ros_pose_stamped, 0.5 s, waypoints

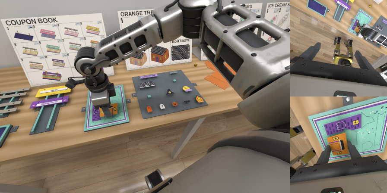R 418 -28 33, 0 0 -100, 97 -22 0, 53. L 362 178 454, 0 0 -100, 0 -100 0, 110. Base. Head -27 48. Camera 110 -36 406, 59 -30 -75, -46 -89 0
right_pose: {position: {x: 0.4182, y: -0.0279, z: 0.0330}, orientation: {x: 0.782, y: 0.623, z: 0.001, w: 0.001}}
right_gripper: {position: 0.0531}
left_pose: {position: {x: 0.3622, y: 0.1781, z: 0.4537}, orientation: {x: 1.000, y: 0.001, z: 0.000, w: 0.000}}
left_gripper: {position: 0.1100}
base: {forward: 0.0000, left: 0.0000, turn_left: 0.000}
head: {pan: -0.474, tilt: 0.841}

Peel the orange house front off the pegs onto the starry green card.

right_pose: {position: {x: 0.4181, y: -0.0289, z: 0.0168}, orientation: {x: 0.782, y: 0.623, z: 0.001, w: 0.000}}
right_gripper: {position: 0.0681}
left_pose: {position: {x: 0.3625, y: 0.1780, z: 0.4534}, orientation: {x: 1.000, y: 0.000, z: 0.000, w: 0.000}}
base: {forward: -0.0002, left: 0.0000, turn_left: 0.000}
